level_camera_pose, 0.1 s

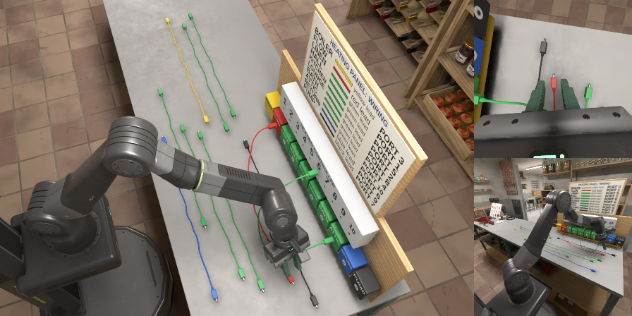R 146 1092 320, 22 92 -34, -83 0 -55, 26. Base. Camera 1178, 0 85 52, 100 0 0
R536773330522592466417500445026 B500500500

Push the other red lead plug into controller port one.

R537777330522591466416500446026
